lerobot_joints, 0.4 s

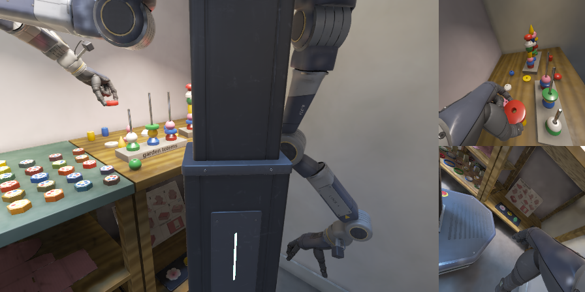R joints -7 7 125 45 3 -77 -168, 104 -289 547, 0 0 -100, 65 76 0, 96, tips 15 -12 123, 21 106 124, 4 106 125, -13 107 122, -28 104 102. L joints 90 97 -104 84 138 -55 -35, 437 410 1045, -11 -35 -93, -95 30 0, 32, tips 15 -15 124, 15 -79 125, 6 -45 63, -10 -43 56, -22 -42 51. Torso joints 641. Base. Camera -475 50 1172, 94 -7 -32, -7 -100 1
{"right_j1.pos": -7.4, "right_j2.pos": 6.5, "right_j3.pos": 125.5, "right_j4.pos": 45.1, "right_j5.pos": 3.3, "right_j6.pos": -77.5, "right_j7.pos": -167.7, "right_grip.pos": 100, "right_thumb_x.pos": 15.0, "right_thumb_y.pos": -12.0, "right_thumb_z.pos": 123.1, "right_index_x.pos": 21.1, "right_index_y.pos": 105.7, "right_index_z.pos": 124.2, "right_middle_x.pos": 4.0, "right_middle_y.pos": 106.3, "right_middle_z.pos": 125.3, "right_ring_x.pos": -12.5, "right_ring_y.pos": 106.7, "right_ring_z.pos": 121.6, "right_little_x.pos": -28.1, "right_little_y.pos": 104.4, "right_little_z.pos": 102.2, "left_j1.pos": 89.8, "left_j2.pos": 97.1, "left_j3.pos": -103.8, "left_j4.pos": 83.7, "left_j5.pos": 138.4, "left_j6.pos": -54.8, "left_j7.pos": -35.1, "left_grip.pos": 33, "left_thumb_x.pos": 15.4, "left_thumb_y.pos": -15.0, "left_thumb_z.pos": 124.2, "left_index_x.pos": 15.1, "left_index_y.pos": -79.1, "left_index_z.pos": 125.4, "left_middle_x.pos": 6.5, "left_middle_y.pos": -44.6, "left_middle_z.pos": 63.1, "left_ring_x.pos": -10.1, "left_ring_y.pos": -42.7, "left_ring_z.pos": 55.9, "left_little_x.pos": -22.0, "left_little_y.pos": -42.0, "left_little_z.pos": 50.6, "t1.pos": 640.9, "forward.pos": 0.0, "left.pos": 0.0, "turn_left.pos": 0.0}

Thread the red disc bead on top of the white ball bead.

{"right_j1.pos": -7.4, "right_j2.pos": 6.4, "right_j3.pos": 125.3, "right_j4.pos": 45.0, "right_j5.pos": 3.5, "right_j6.pos": -77.4, "right_j7.pos": -167.6, "right_grip.pos": 100, "right_thumb_x.pos": 14.9, "right_thumb_y.pos": -12.0, "right_thumb_z.pos": 123.1, "right_index_x.pos": 21.1, "right_index_y.pos": 105.6, "right_index_z.pos": 124.3, "right_middle_x.pos": 3.9, "right_middle_y.pos": 106.3, "right_middle_z.pos": 125.3, "right_ring_x.pos": -12.6, "right_ring_y.pos": 106.7, "right_ring_z.pos": 121.6, "right_little_x.pos": -28.2, "right_little_y.pos": 104.3, "right_little_z.pos": 102.2, "left_j1.pos": 91.8, "left_j2.pos": 98.8, "left_j3.pos": -101.0, "left_j4.pos": 94.4, "left_j5.pos": 138.8, "left_j6.pos": -59.5, "left_j7.pos": -38.2, "left_grip.pos": 17, "left_thumb_x.pos": 16.2, "left_thumb_y.pos": -32.2, "left_thumb_z.pos": 121.3, "left_index_x.pos": 16.9, "left_index_y.pos": -60.1, "left_index_z.pos": 122.4, "left_middle_x.pos": 6.5, "left_middle_y.pos": -44.7, "left_middle_z.pos": 63.2, "left_ring_x.pos": -10.2, "left_ring_y.pos": -43.0, "left_ring_z.pos": 56.0, "left_little_x.pos": -21.6, "left_little_y.pos": -42.1, "left_little_z.pos": 50.4, "t1.pos": 641.3, "forward.pos": 0.0, "left.pos": 0.0, "turn_left.pos": 0.0}
